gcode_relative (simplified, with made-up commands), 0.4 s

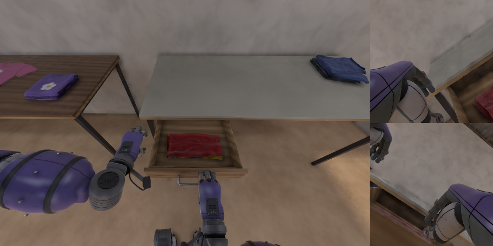R 301 -63 788, 74 -1 -68, 68 -1 74, 4, tips 15 35 124, 21 56 125, 4 51 126, -12 51 122. L 420 164 830, 51 0 -86, -86 1 -51, 43, tips 15 -18 124, 21 -76 126, 4 -76 125, -13 -76 122. Base. Head 0 52. Camera 174 0 1264, 62 0 -78, 0 -100 0

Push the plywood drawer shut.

T1 G91 G1 X-1.3 Y15.9 Z-41.6 A0.0 B-1.9 C-0.1 S0.0
T1 M100 (thumb) 0.5 6.4 0.1
T1 M100 (index) 0.0 -4.6 0.2
T2 G91 G1 X-2.6 Y20.3 Z2.7 A0.0 B-3.6 C-0.1 S42.9
